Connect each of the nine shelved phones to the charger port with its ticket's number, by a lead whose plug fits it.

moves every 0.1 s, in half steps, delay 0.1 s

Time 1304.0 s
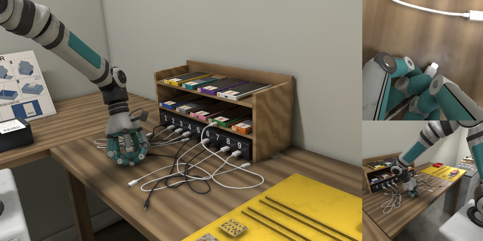C520 R456614481519589458402520497012t500488633i479507591m509512631r514500615l510490616e398497440

R501500498
hold
hold
R499498497r500498499l501502499
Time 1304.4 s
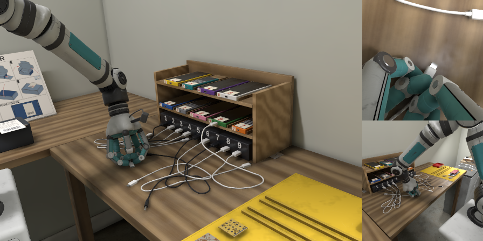C520 R456615481519589458402520497012t500488633i479507591m509512631r514500615l510490616e399497440

Rt500502498m498497497
hold
hold
hold
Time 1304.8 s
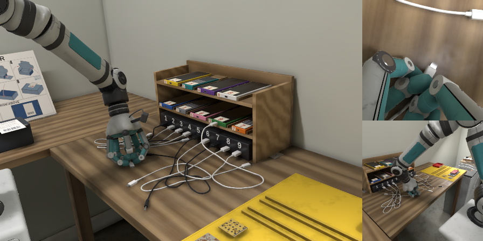C520 R456615481519589459402520497012t500488633i479507591m509512631r515501616l510490616e399497440

Rt500499500m499500500
Rm501502501l501502499
Rt500499500l501502499
Rt500499500m501502501l501502499
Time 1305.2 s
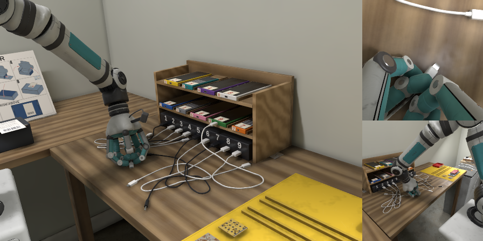C520 R456615481519589458402520497014t500487633i480507591m510514632r515501616l510489617e399497440

hold
Rt500499500m501502501l501502499
R499498497500502500500t500499500r500498498
hold
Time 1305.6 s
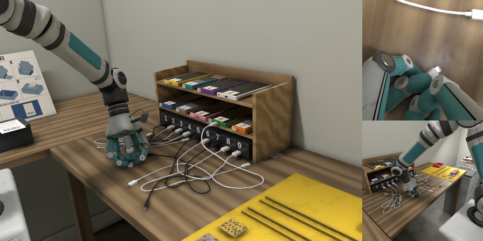C520 R456615481519589458402519498016t500486633i480507591m511515633r515501616l511489617e399497440

Rt500499500m501502501
hold
Rt500499500
Rt500499500
R499496497t500486504m506510507r497486485l506514486
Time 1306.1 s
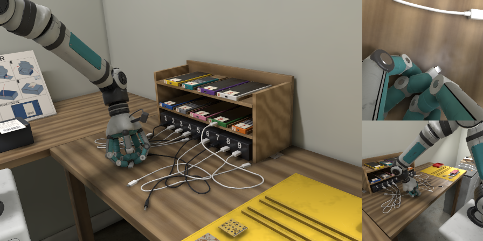C520 R456615481519589458402519498018t500484634i480507591m512516633r515501616l511489617e399497440

R498480499t500479506m508513508r497485484l506515484
R498464503t500480505m509515508r497485483l506514484
R495450509m506509505l506514484
R494446515m502502504l506514484
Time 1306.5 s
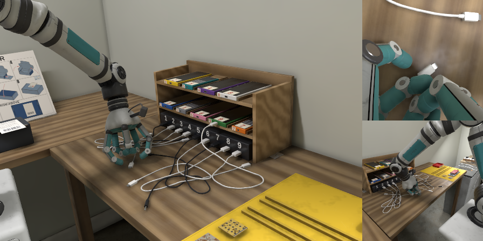C520 R455608482519589458402520498043t500463639i479507591m521530642r515501615l511490616e397495437

R494464510m501499504
Rm500499503
Rm500500502l506514484
Rt500499501m500500501
hold
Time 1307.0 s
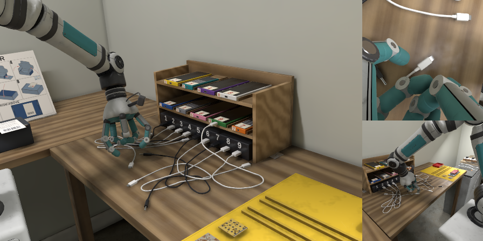C520 R455603484519589458402519498045t500461640i479507591m522530646r515501615l511490616e396495436

Rt500499501r497485483
Rt500504501m494492502
Rt500522500
Rt500521500m493490500
Rt500514500m494491498
Rt500503501
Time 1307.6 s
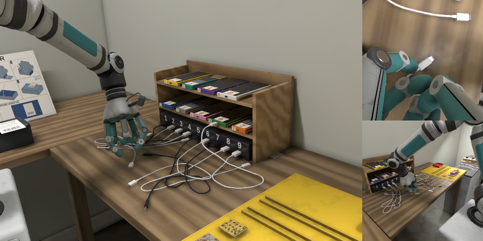C520 R455603484519589458402519498023t500481641i479507591m515520648r515501615l511490616e396495437

Rt500499502
Rt500498503
Rt500498503
Rt500498502
Rt500498501
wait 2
R500496500500492500500
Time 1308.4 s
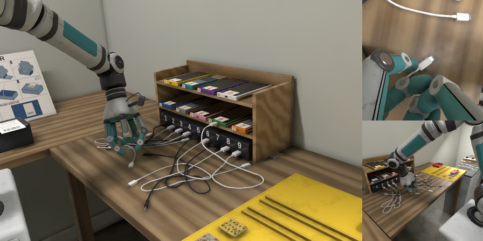C520 R455603484519589458402519498023t500477645i479507591m512517647r515501615l511490616e396495437

R500494504501484503500
R500494509501476503500
R499494511502468501500
R499492511503466504500
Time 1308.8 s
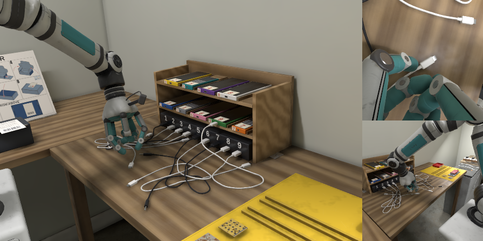C520 R455603485522589461403518487023t500477645i479507591m512517646r515501615l511490616e395494436

R500492512503466504500
R500492512501466503500
R499494511501466503500
R500496512501466503500
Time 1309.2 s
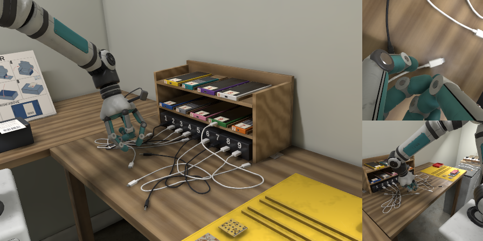C520 R455602488529590468409516462023t500477645i479507591m512517646r515501615l511490616e392493433

R500496512501466503500
R500498512501466503500
R500498512501466503500
R499498511501466503500
